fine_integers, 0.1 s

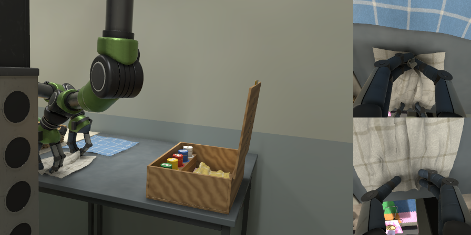R 263 130 818, 0 -2 -100, 2 -100 2, 36, tips 0 -32 145, 12 21 146, -12 22 146. L 450 148 816, -1 1 -100, 2 -100 -1, 0, tips 0 7 141, 12 -5 144, -12 -5 145. Base. Camera -559 -633 1200, 92 35 -18, 36 -93 5
26289,13005,81772,31213,286,28,3640,0,-3210,14542,1152,2104,14628,-1151,2176,14622,45021,14785,81586,-31308,-309,100,0,0,717,14076,1152,-546,14367,-1151,-463,14486,0,0,0

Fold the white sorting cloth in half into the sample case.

26247,12882,81583,31149,291,18,1814,0,-2710,14542,1151,1704,14628,-1152,1776,14622,45039,14800,81492,-31306,-308,92,0,0,-620,13412,1151,523,13862,-1151,1130,13682,3,-8,-1
